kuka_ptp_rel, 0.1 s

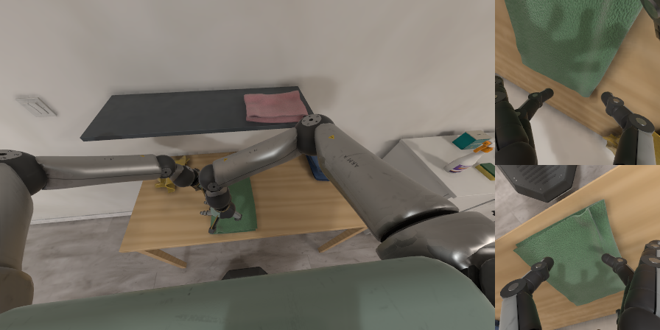R joints 81 -1 -112 97 -71 -19 121, 400 55 80, 12 -1 -99, 39 92 4, 74, tips 0 -46 145, 23 100 132, 0 45 146, -23 103 129. L joints 81 39 -117 101 -30 -23 68, 566 118 79, 39 -28 -88, -20 90 -38, 74, tips 0 46 145, 23 -103 129, 0 -45 147, -23 -102 129. Torso joints 826. Base. Head -6 52. Camera 131 -6 766, 61 -7 -79, -10 -99 0

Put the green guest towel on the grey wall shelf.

R: PTP_REL {A1 -0.26, A2 2.95, A3 0.71, A4 1.07, A5 0.84, A6 0.52, A7 0.64}
R: GRIP(74.2)
L: PTP_REL {A1 -0.16, A2 -0.11, A3 1.00, A4 0.49, A5 -2.46, A6 -0.18, A7 4.20}
L: GRIP(74.1)
